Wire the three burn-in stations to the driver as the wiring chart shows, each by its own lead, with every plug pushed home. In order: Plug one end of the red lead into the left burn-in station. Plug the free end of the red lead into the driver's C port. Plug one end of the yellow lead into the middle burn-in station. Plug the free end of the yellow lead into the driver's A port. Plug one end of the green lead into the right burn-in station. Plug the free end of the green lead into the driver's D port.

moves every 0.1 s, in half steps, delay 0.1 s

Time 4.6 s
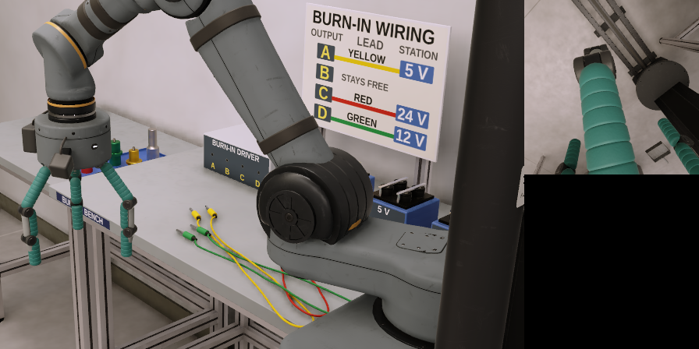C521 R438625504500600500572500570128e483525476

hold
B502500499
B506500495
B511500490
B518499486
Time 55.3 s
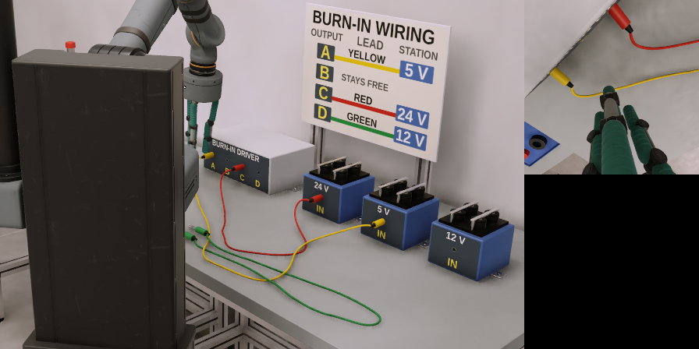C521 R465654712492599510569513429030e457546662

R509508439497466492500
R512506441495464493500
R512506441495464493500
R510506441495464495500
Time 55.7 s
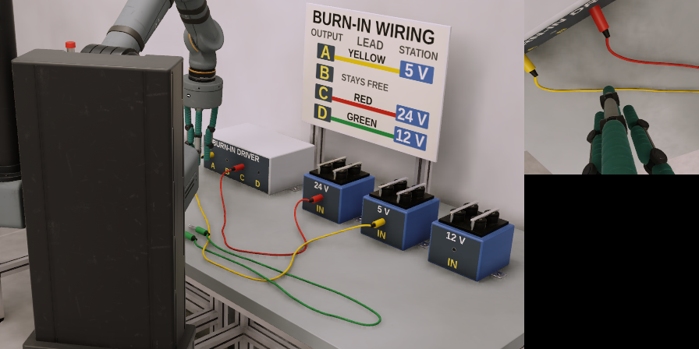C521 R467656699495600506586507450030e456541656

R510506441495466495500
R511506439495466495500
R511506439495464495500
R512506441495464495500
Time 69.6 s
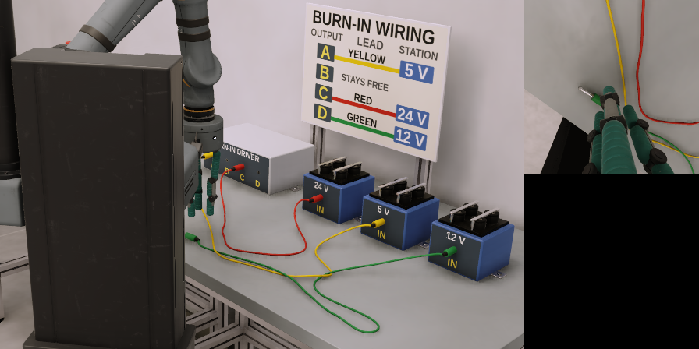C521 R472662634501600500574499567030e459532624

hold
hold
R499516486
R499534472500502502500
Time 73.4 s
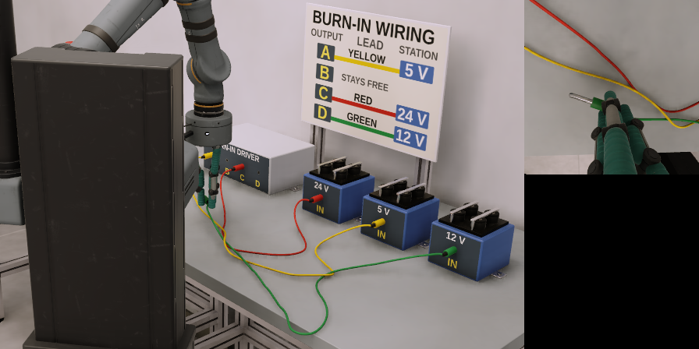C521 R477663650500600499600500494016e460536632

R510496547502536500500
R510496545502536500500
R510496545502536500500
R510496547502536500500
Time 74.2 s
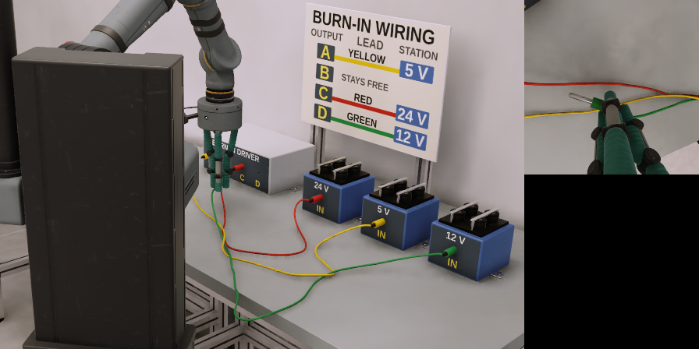C521 R482661671500600499581499441016e460541642

R512496545502536500500
R512498545502536500500
R514500544502536500500
R518506542502536500500
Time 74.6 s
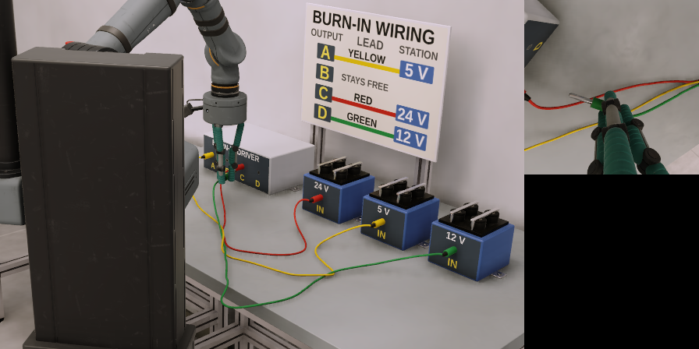C521 R484660681500600500561500421016e461544647

R523512537502536500500
R524518530502534500500
R525518526502524500500
R522516520502514500500
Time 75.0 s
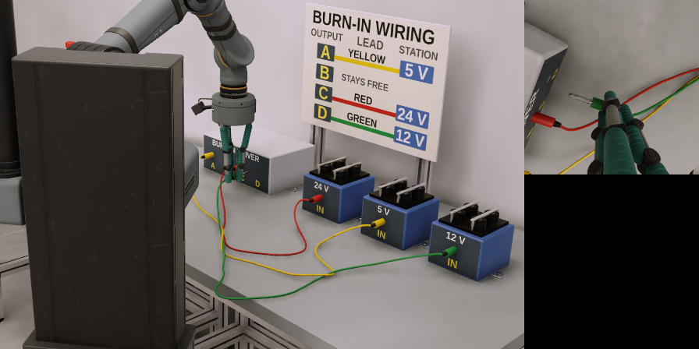C521 R489663689500600500538500408016e465550652

R512510512502506500500
hold
hold
R500500498500500500500
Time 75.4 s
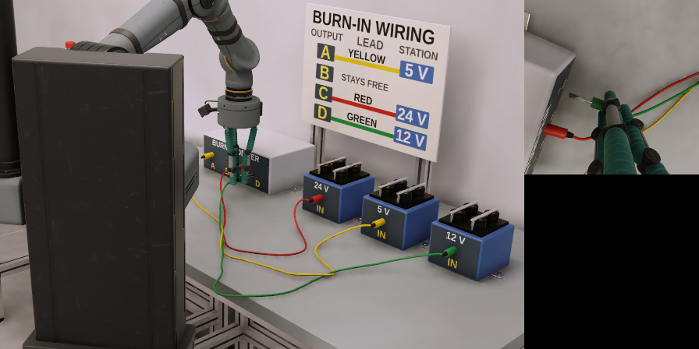C521 R491665691500600500534500406016e467553654

R500500500
R502500502
R507498505500504500500
R510498508498506500500
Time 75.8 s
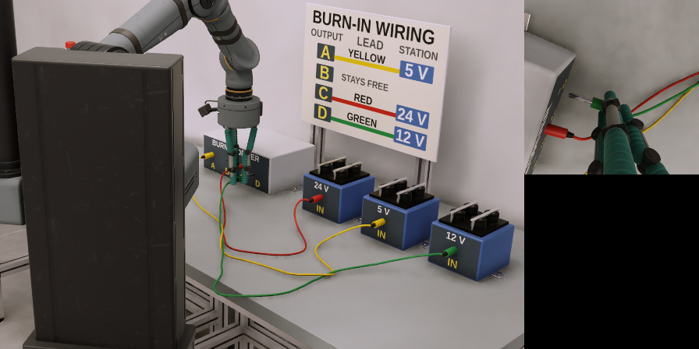C521 R492665691500600500534500406016e467553654

R510500510498504500500
R510500510500502500500
R512500510
R512500512
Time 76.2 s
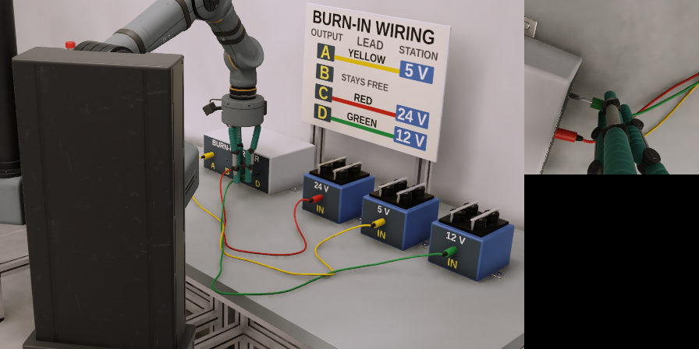C521 R494665693500600499531499405016e469554656

R519500517
R527502524
R524502522
R526500522
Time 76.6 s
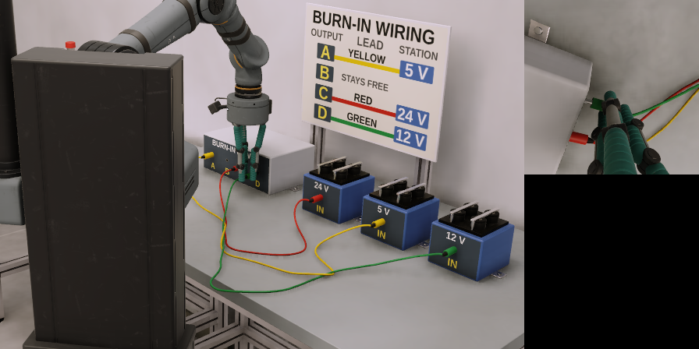C521 R497665696499600499530499405016e471556658

R532502529
R536502532
R534502529
R531502527
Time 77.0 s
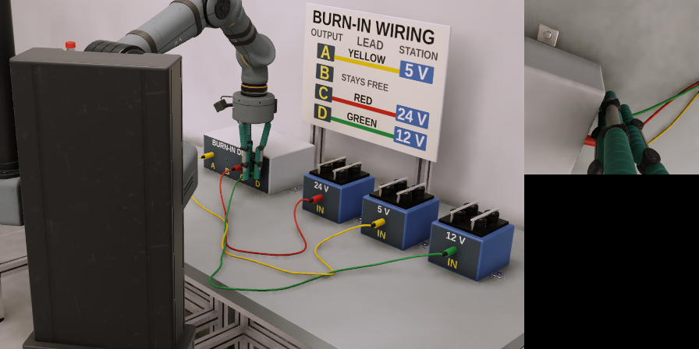C521 R499665698498600497530498405016e475559660

hold
R531502525
R524502518
R514502510e488498488
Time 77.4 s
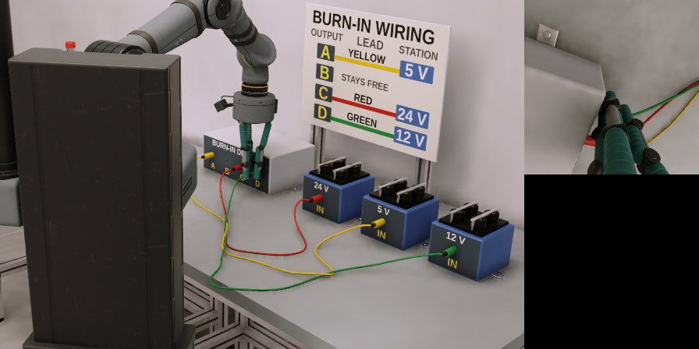C521 R499665698497600497530498405016e476560661

R507502503
R502502500
hold
R502500500
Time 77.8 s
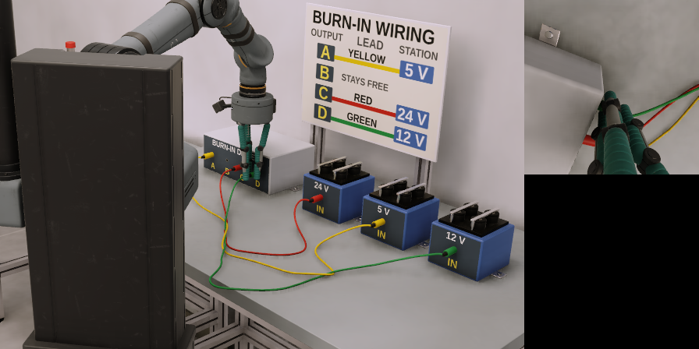C521 R499665698500600499531500405016e473558658

hold
hold
R502500498500500500515
R502500498500500500513
hold
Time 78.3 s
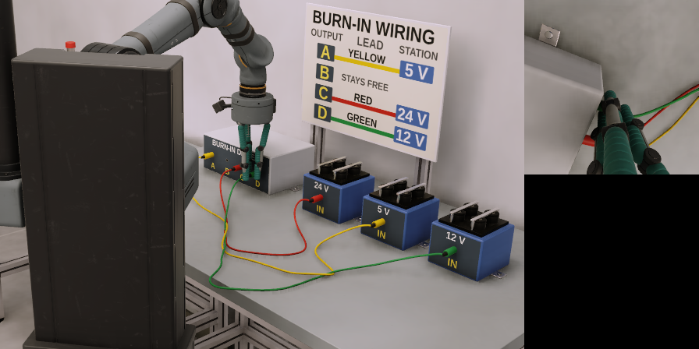C521 R499665698499600499531500405020e473558658

hold
hold
R498500500
R498500498
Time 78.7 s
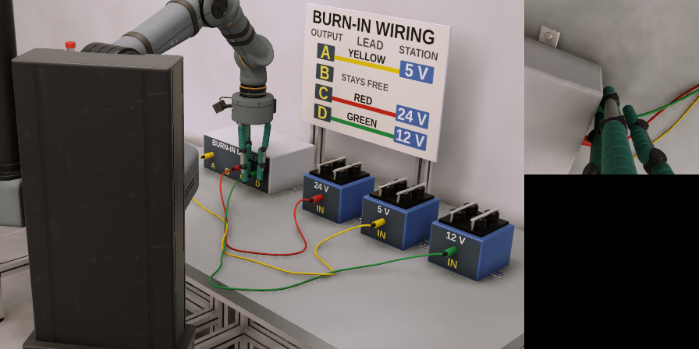C521 R499665698500600499531500405030e473558658

R498498498
R495488497
R495472495
R483456485
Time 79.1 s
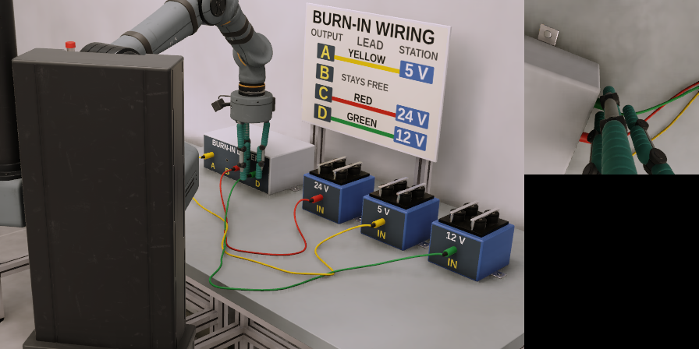C521 R498663697500600500531500405030e472557658

R466446470500500500500
R452440458500500500531
R447436453
R449434454
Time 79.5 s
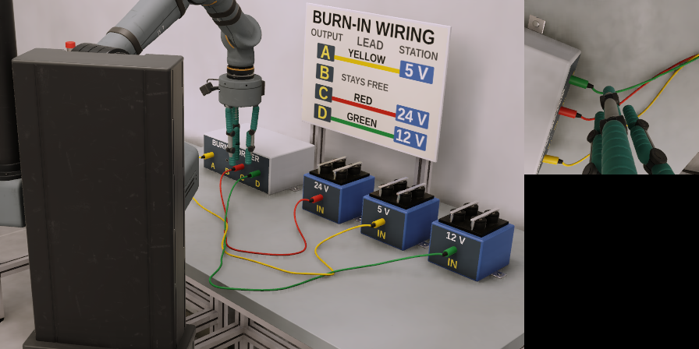C521 R490651690500600501531501405032e465546651

R453434456
R458442461
R466458471
R479474484
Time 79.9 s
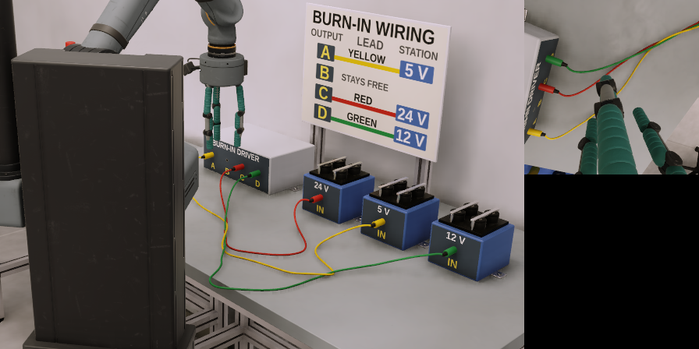C521 R481637681500600501531501405061e455533640

R493490493
hold
hold
hold
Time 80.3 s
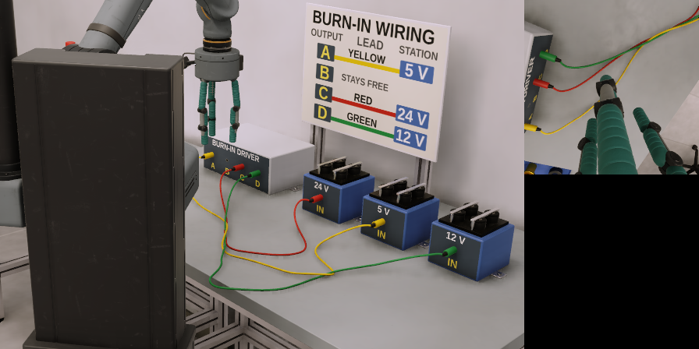C521 R479635679500600500531500405061e452530638

hold
hold
hold
hold
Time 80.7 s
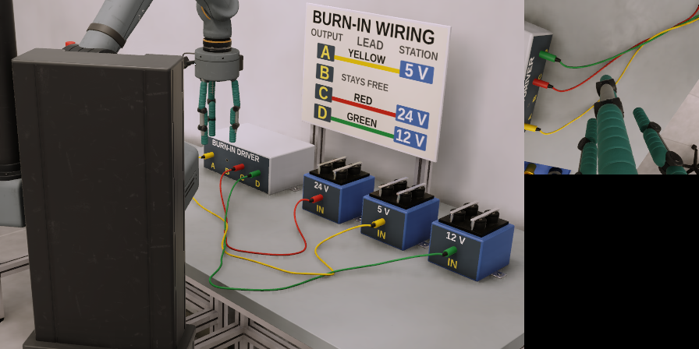C521 R479635679500600500531500405060e453530638

hold
hold
hold
hold
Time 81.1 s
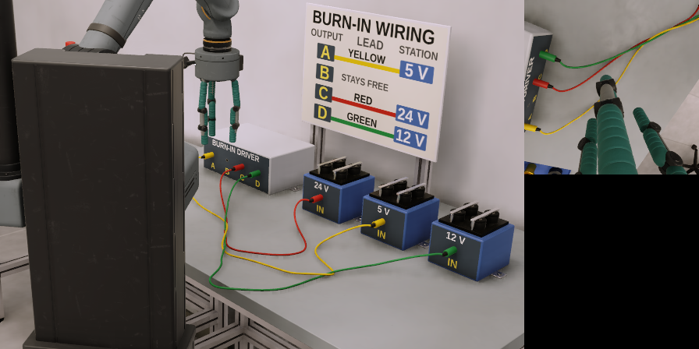C521 R479635679500600500531500405061e453530638

done
